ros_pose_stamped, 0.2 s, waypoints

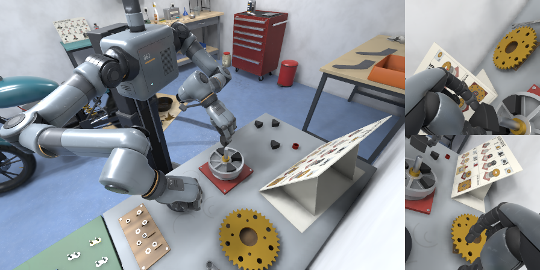R 500 -420 190, 0 0 -100, 77 64 1, 20, tips 17 21 124, 26 72 125, 6 44 75, -13 40 66. L 493 -125 194, 20 19 -96, -89 45 -10, 13, tips 16 -26 124, 25 -66 125, 6 -44 66, -13 -42 58. Base. Camera 688 -622 668, -39 65 -66, 88 47 -6
right_pose: {position: {x: 0.5000, y: -0.4202, z: 0.1895}, orientation: {x: 0.422, y: 0.907, z: 0.002, w: 0.001}}
right_gripper: {position: 0.0204}
right_thumb: {thumb_x: 0.0167, thumb_y: 0.0210, thumb_z: 0.1237}
right_index: {index_x: 0.0258, index_y: 0.0720, index_z: 0.1254}
right_middle: {middle_x: 0.0056, middle_y: 0.0439, middle_z: 0.0747}
right_ring: {ring_x: -0.0131, ring_y: 0.0403, ring_z: 0.0663}
left_pose: {position: {x: 0.4928, y: -0.1247, z: 0.1939}, orientation: {x: -0.525, y: 0.840, z: 0.025, w: 0.136}}
left_gripper: {position: 0.0129}
left_thumb: {thumb_x: 0.0165, thumb_y: -0.0257, thumb_z: 0.1237}
left_index: {index_x: 0.0252, index_y: -0.0661, index_z: 0.1248}
left_middle: {middle_x: 0.0056, middle_y: -0.0440, middle_z: 0.0657}
left_ring: {ring_x: -0.0134, ring_y: -0.0419, ring_z: 0.0577}
base: {forward: 0.0000, left: 0.0000, turn_left: 0.000}

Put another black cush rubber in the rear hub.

right_pose: {position: {x: 0.4999, y: -0.4201, z: 0.1897}, orientation: {x: 0.422, y: 0.907, z: 0.002, w: 0.001}}
right_gripper: {position: 0.0205}
right_thumb: {thumb_x: 0.0168, thumb_y: 0.0211, thumb_z: 0.1238}
right_index: {index_x: 0.0254, index_y: 0.0721, index_z: 0.1253}
right_middle: {middle_x: 0.0056, middle_y: 0.0439, middle_z: 0.0740}
right_ring: {ring_x: -0.0132, ring_y: 0.0405, ring_z: 0.0664}
left_pose: {position: {x: 0.4698, y: -0.1591, z: 0.1837}, orientation: {x: -0.469, y: 0.873, z: 0.018, w: 0.134}}
left_gripper: {position: 0.0000}
left_thumb: {thumb_x: 0.0179, thumb_y: -0.0327, thumb_z: 0.1225}
left_index: {index_x: 0.0243, index_y: -0.0597, index_z: 0.1231}
left_middle: {middle_x: 0.0056, middle_y: -0.0440, middle_z: 0.0656}
left_ring: {ring_x: -0.0133, ring_y: -0.0419, ring_z: 0.0576}
